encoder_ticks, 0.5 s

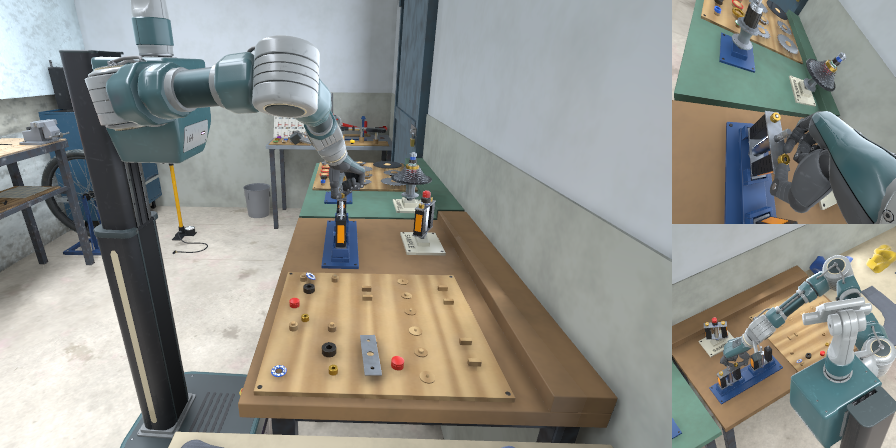R joints 98 21 -114 112 60 -39 49, 452 119 106, 0 0 -100, 52 85 0, 7, tips 17 31 106, 18 63 108, 7 43 73, -10 39 64, -22 40 58. Torso joints 733. Base. Camera 498 -869 440, -6 92 -38, 100 7 1
3166,2290,752,3320,2731,1607,2601,7,17,31,106,18,63,108,7,43,73,-10,39,64,-22,40,58,733,0,0,2048

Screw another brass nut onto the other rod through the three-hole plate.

3129,2280,792,3351,2619,1463,2819,0,17,35,106,19,56,108,7,43,74,-10,39,66,-21,39,59,733,0,0,2048
